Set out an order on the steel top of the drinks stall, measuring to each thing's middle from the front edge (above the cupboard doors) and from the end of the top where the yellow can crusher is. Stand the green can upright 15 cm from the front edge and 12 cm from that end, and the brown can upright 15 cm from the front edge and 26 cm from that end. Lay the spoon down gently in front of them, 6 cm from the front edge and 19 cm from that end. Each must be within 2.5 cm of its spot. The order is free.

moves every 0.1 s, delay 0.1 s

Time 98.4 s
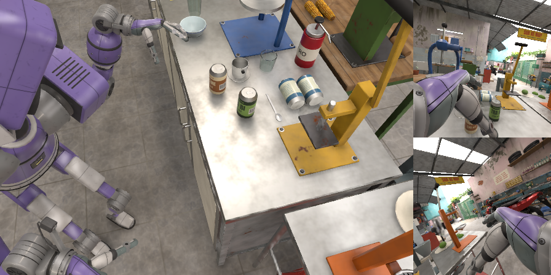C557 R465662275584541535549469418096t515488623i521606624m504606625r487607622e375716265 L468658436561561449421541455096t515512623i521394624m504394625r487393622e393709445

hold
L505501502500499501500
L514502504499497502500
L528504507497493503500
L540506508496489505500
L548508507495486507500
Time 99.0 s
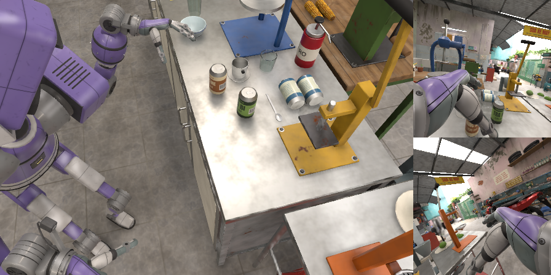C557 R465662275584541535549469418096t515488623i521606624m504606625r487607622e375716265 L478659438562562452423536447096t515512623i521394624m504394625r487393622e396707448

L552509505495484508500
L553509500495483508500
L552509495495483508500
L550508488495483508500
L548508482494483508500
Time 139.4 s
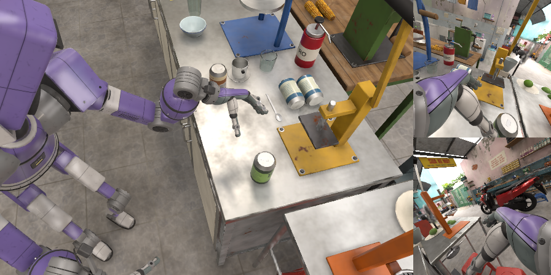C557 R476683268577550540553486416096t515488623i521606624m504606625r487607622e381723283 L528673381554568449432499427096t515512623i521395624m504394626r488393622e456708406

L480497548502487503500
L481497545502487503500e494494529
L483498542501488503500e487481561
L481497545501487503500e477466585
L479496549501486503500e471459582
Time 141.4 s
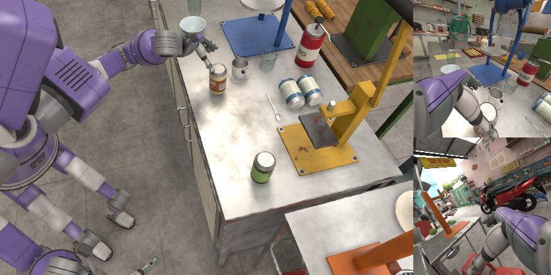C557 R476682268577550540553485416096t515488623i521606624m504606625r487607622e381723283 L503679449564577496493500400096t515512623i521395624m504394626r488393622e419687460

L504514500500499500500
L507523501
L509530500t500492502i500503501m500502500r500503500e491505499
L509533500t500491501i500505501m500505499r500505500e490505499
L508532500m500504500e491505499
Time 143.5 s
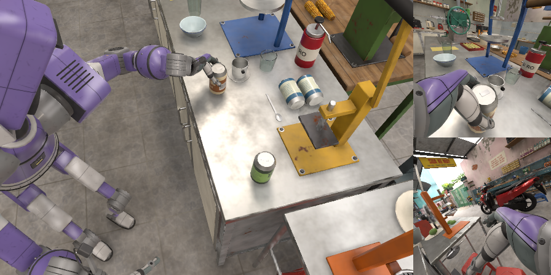C557 R476683268577550540553486416096t515488623i521606624m504606625r487607622e381723283 L508700449564577496494500400066t515495625i521413626m504415625r487416622e414691458

Lt500501500i500504500m500505500r500505500
Li501504500m499500500r500505500
Li501504500r500505500
Li500505500m500499500r501500500
Li500505500r500499500
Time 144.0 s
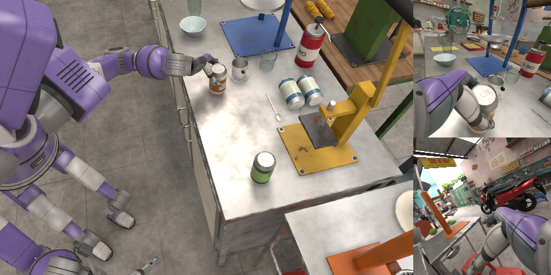C557 R476683268577550540553486416096t515488623i521606624m504606625r487607622e381723283 L508699449564577496494500400063t515495625i521420626m503417625r487422622e414691458

Li500505500
Lt500494500i500503500m500502500r500501500
Lt501482499i499509499m500505499r500502500
Lt501470496i499515497m500509498r500504499
Lt502469496i499517496m500509498r500505499
Lt501468495i499520496m500511498
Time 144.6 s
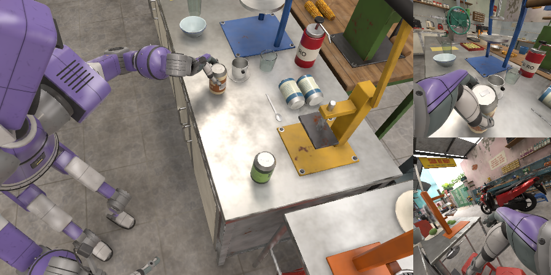C557 R476683268577550540553486416096t515488623i521606624m504606625r487607622e381723283 L509700449564577496494500400057t516492624i521422625m504418625r487422621e414691458

hold
hold
L500490499500501500500
L501481497499503500500
L505475488499505500500
L509476477500506500500
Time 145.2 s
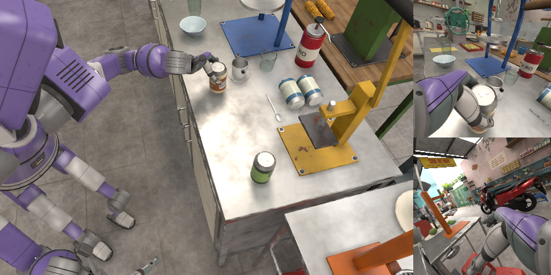C557 R476683269577550540553486416096t515488623i521606624m504606625r487607622e381723283 L509695449564577494491499400057t515493625i521423625m503419625r487423621e417690459

L514484464501508500500e527481502
L518493454500510500500e528479502
L520499449500512500500e530476500
L520499449500512500500e531472499
L520499449499512500500
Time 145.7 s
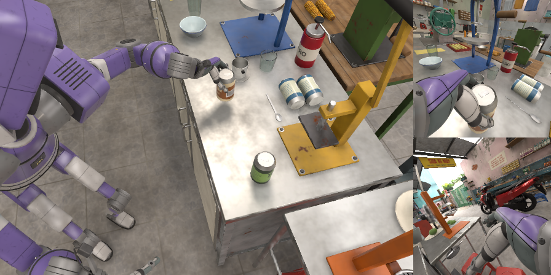C557 R476682269577550540553485416096t515488623i521606624m504606625r487607622e381723283 L517690427562577484475500403057t515493625i521423625m503419625r487423621e432678459

L520498448499513500500
L521498447499513500500
L521499449500512500500
L519501453500511500500e533424477
L517505456499510500500e530436469
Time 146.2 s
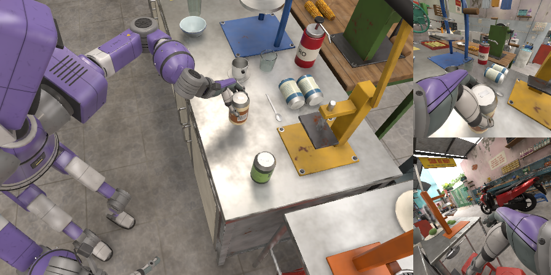C557 R476682269577550540553485416096t515488623i521606624m504606625r487607622e381723283 L528690400557577471455500411057t515493625i521423625m503419625r487423621e450647452

L512515468499508500500e522467474
L507521481499506500500
L503520492499504500500
L501513498
L500507500
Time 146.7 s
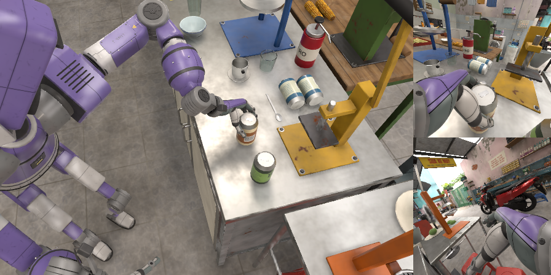C557 R476683268577550540553486416096t515488623i521606624m504606625r487607622e381723283 L533698388554577465446500416057t515493625i521423625m503419625r487423621e457638444

hold
hold
L499501500t500475497i500514498m501507499r500503500
Lt500492500i500505500m500503500r500501500
Lt500501500i500499500m500499500r500499500
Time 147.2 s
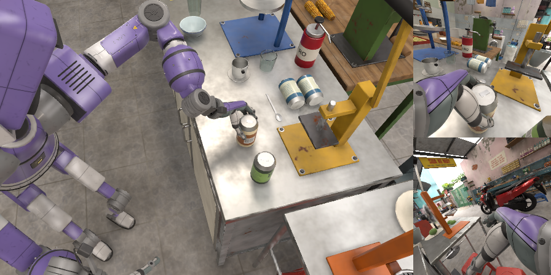C557 R476683268577550540553486416096t515488623i521606624m504606625r487607622e381722283 L533700388554576465446500416058t515493625i521423626m504419625r487423621e457638444

Lt500501500r500499500
Lt500501500i499498500m500498500r500498500
Lt500502500i499498500m500497500r500497500
Lt500505500i500493500m500493500r500492500
Lt500508500i500485500m500491500r500486500
Lt500505500i501488500
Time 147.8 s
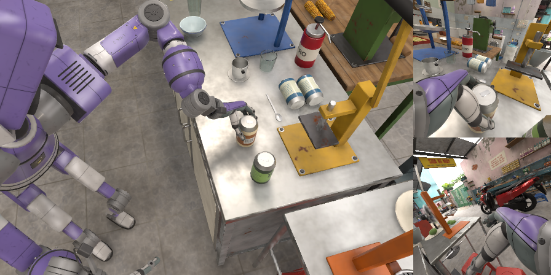C557 R476683268577550540553486416096t515488623i521606624m504606625r487607622e381723283 L533700388554577465446499416068t515498625i520417626m503413625r487417621e457638444

Lt500501500
L500498500t500501500i500495500m501495500r500494500
L498491501t500506500i500491500m501490500r501490500
L496482503t500510498i500491499m500486500r501487500
L493471505i500493499
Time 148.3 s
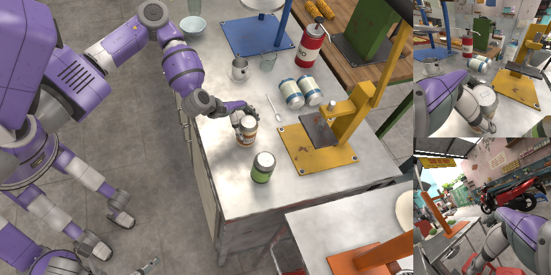C557 R476683268577550540553486416096t515488623i521606624m504606625r487607622e381723283 L532697389554576464445499416091t515506625i521400626m504402625r487401622e456639446

L491463506i500496499r500495500
L489459507m500499500
L490460507t500501500
L492467505
L495476503
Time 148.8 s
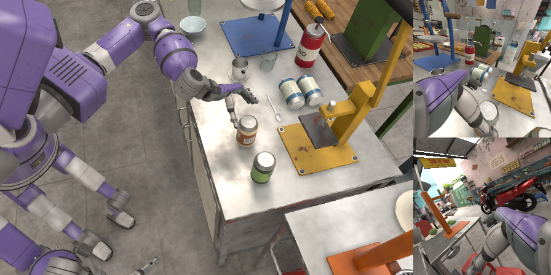C557 R476682268577550540553486416096t515488623i521606624m504606625r487607622e381723283 L527679392554576464445499416096t515512623i521394624m504394625r488393622e450644453

L497488502
hold
hold
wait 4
Li499500500m500505500r500501500
Li497500500m500529496r500519501
